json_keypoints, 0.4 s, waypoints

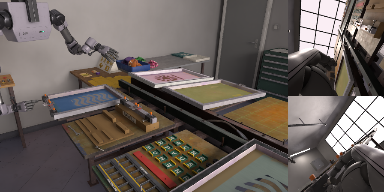R 92 -82 12, 37 93 0, 87 -35 34, 6, tips 15 31 124, 22 62 125, 5 43 74, -11 40 66, -27 38 59. L 427 413 282, 42 53 -74, -90 36 -26, 96, tips 15 12 123, 26 -105 124, 5 -106 125, -16 -106 122, -40 -102 103. Base. Camera 1662 -883 668, -54 76 -36, 81 58 0
{"right": {"points": [48.3, -193.6, 11.2, 80.9, -77.5, 7.1, 103.8, -86.5, 16.0], "thumb": [15.0, 31.5, 124.1], "index": [21.8, 62.1, 125.1], "middle": [5.0, 43.1, 74.0], "ring": [-11.3, 40.0, 66.0], "little": [-27.0, 37.6, 59.3]}, "left": {"points": [376.1, 350.0, 370.3, 374.8, 434.3, 267.1, 478.8, 392.4, 296.7], "thumb": [15.0, 12.0, 123.1], "index": [25.9, -105.4, 124.4], "middle": [5.0, -106.2, 125.3], "ring": [-16.1, -106.3, 121.7], "little": [-39.7, -102.0, 103.2]}, "base": [0.0, 0.0, 0.000]}

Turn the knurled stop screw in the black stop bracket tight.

{"right": {"points": [47.1, -192.6, 10.8, 80.5, -76.7, 10.4, 102.4, -85.4, 12.8], "thumb": [14.8, 33.3, 124.3], "index": [21.7, 60.3, 125.3], "middle": [5.0, 43.2, 74.1], "ring": [-11.4, 39.9, 66.0], "little": [-27.2, 37.2, 58.5]}, "left": {"points": [376.1, 350.0, 370.4, 374.9, 434.3, 267.1, 478.9, 392.4, 296.8]}}
